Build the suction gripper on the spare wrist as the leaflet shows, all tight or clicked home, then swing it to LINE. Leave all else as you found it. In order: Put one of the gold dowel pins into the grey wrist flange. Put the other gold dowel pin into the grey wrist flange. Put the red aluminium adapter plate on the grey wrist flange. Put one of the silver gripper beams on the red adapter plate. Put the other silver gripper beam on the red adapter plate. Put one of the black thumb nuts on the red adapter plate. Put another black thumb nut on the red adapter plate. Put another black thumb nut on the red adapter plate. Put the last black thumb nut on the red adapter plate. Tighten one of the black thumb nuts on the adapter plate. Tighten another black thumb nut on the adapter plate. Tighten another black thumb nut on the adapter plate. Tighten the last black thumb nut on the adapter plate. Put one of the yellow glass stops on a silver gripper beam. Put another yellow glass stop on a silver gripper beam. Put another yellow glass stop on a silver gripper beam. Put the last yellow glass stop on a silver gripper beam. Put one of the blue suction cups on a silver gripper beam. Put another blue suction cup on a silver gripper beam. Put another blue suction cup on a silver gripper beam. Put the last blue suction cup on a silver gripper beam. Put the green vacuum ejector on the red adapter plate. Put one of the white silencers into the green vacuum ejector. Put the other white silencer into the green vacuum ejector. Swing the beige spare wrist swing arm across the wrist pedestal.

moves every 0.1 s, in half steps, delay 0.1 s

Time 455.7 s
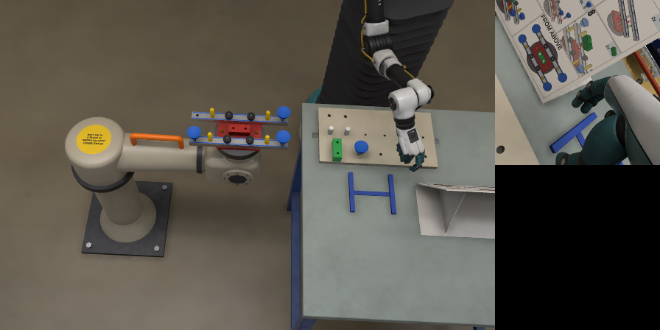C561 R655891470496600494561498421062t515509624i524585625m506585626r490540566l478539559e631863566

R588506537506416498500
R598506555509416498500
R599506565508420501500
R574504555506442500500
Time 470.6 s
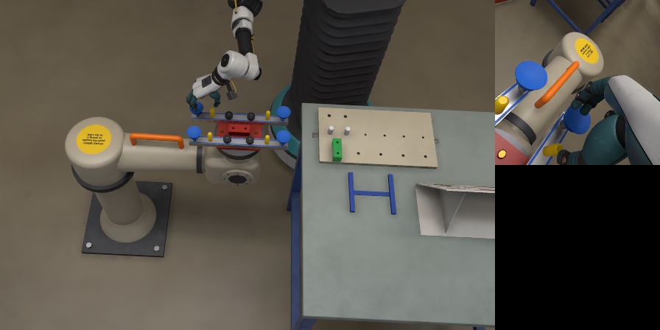C561 R486888517501600502403502474055t515512624i524582625m507582626r490540565l479539559e515848604

R617494470500416500500t500501500
R620498470499414498500t500506500i499497500m500497499r500500499l500500499
R618498468499414498500t500501500i500499500m500499500r500500501l500500501
R618498468499414498500i500499500l500500501
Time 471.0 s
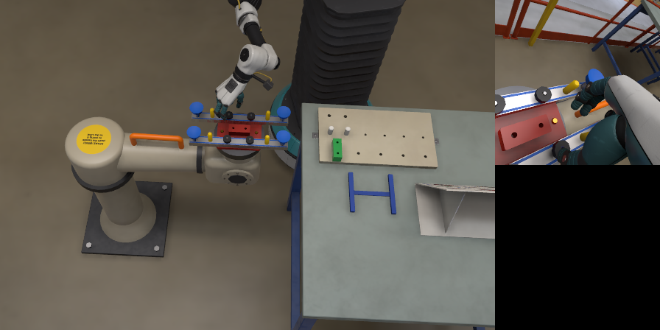C561 R509887511500600502434501425050t515515624i524580625m507580625r490540565l479539559e516851609

R620498467499414498500t500499500r500500501l500500501
R618498468499416498500m500499500
R620498467499414498500t500501500i500499500
R620498467499414498500
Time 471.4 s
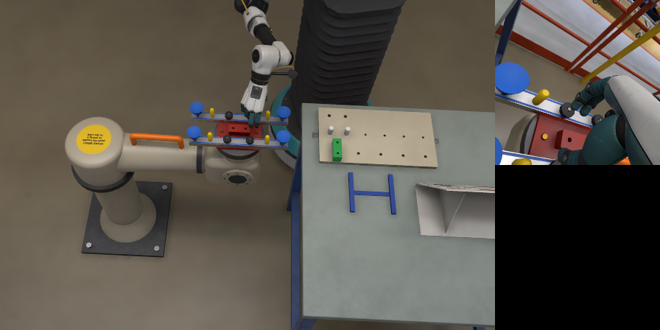C561 R532887505499600502486502401051t515514624i524580625m507580626r490540566l478539560e524858606

R620498467499414498500t500501500m500499500
R618498468500414497500i500499500
R618498468500414497500t500501500
R617496470499416498500i500499500m500499500
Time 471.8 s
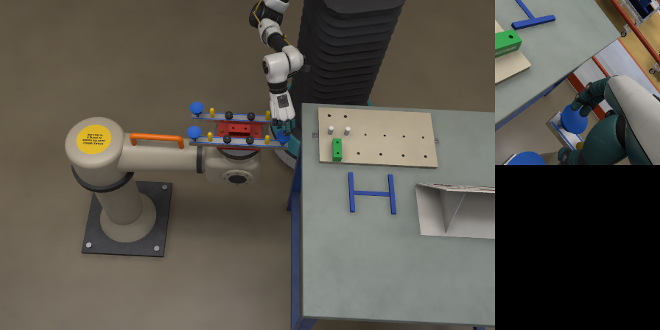C561 R555888499499600501544502410049t515515624i524579625m506579626r490540566l478539560e538864594

R618496468499416498500t500501500
R617496470499414498500i500499500
R617500470500414497500t500501500m500499500
R611508472499418498500i500499500
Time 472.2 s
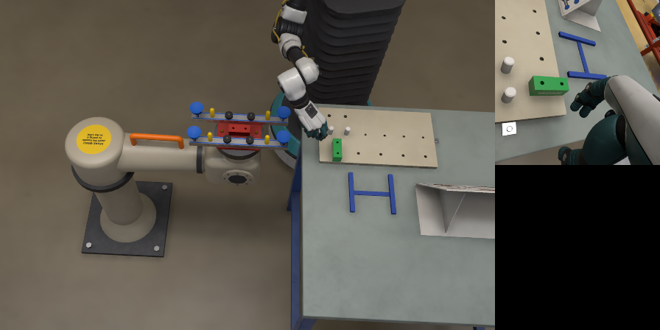C561 R578888492499600501586501449048t515516624i524578626m506578625r490540566l478539560e558862577

R605518474499424498500
R586536480500438500500
R563548487500454500500
R533542495500474500500
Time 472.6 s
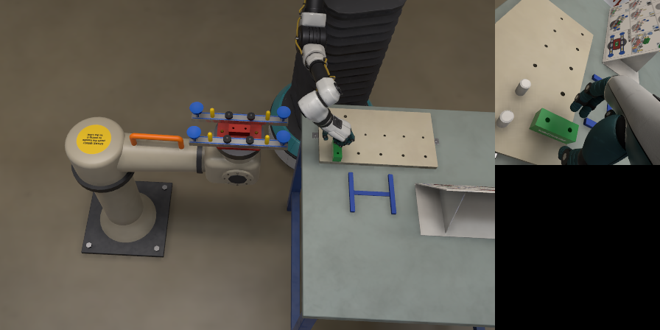C561 R596895488500600501600500491047t515516624i524578626m506578625r490540566l478539560e575854565

R513524499
hold
R501500504
hold
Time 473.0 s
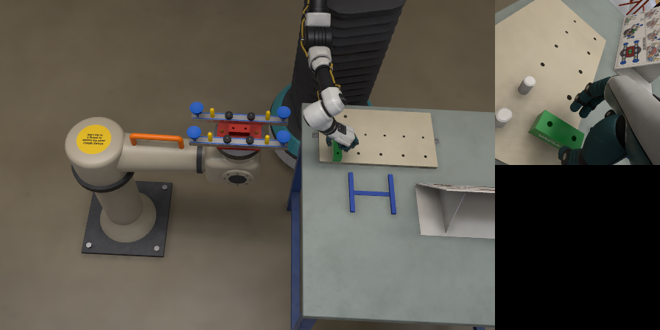C561 R597899487500600501600500496047t515516624i524578626m506578625r490540566l478539560e577853563

hold
hold
R500512503497500500500
R501530504
R500540506
